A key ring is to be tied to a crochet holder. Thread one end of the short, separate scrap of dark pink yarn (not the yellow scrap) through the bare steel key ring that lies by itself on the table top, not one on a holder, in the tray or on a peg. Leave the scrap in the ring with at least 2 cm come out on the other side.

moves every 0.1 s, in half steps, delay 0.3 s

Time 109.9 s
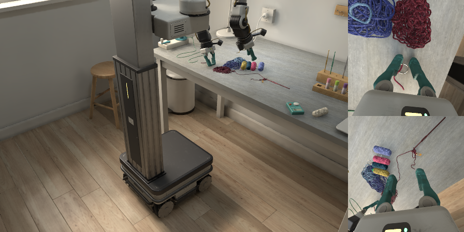C533 R594644598543588519518512402041e572522608 L552673643525591468422500437014e518557692

L490472510
L489474511
L489482511
L493488507
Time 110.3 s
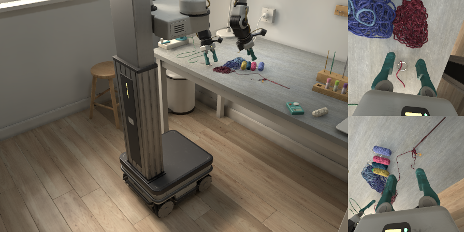C533 R594644598543588519518512402041e572522608 L552669643525591468422500437045e518554692

L496494504
hold
hold
hold
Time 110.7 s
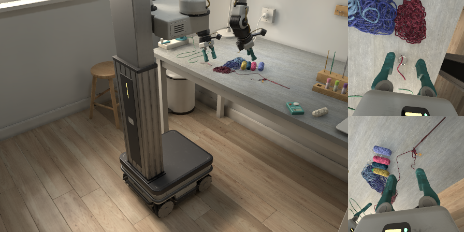C533 R594644598543588519518512402041e572522608 L550665645525591468422500437045e516550693

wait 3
L497498500500492497500
L496498501500484494497
L494500503499474493500
L496500504500468492495
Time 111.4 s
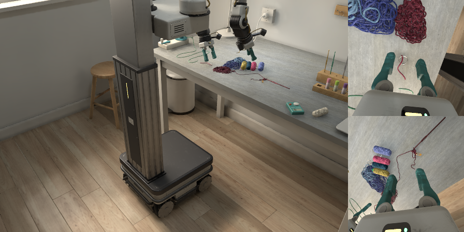C533 R594644598543588519518512402041e572522608 L550665645525591468422500437045e516549693

L496500504500462489500
L496500504500462489500e453554532
L497500506500462489500
L496500504500462489497
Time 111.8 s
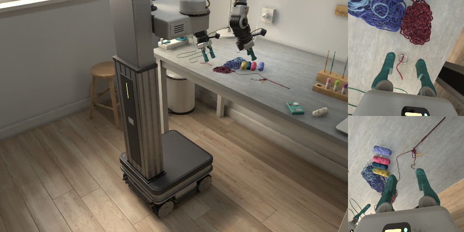C533 R594643598543588519518512402041e572522608 L549665646535590474436503424043e510555700

L496500504500462489500
L496498504500462489500
L497498506500462489500
L496500504500462489496
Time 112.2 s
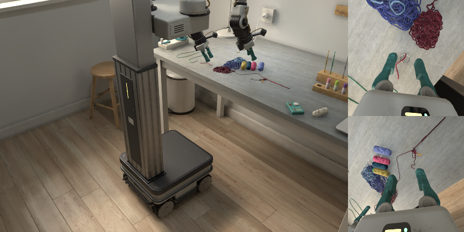C533 R594644598543588519518512402041e572522608 L549666647547587485459507409037e500566706

L496500504500462489500
L496500504502462487500
L494500506502462487500
L493500504500462489497
